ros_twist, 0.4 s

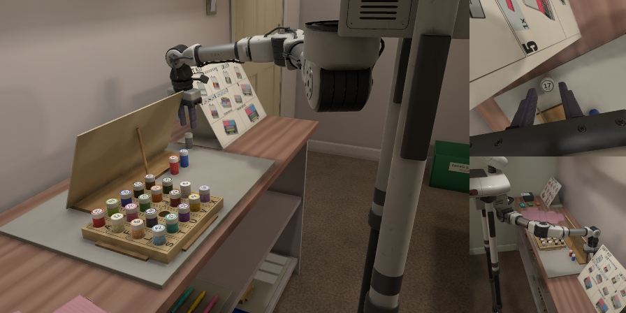R 742 -398 101, -4 -9 -100, -94 34 1, 36. Base. Camera 188 767 525, 29 -87 -39, -95 -31 -1

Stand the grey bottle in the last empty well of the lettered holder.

twist: {linear: {x: 0.002, y: 0.000, z: -0.030}, angular: {x: -0.01, y: 0.00, z: -0.02}}
gripper: {position: 0.036}
cmd_vel: {linear: {x: 0.000, y: 0.000}, angular: {z: 0.000}}
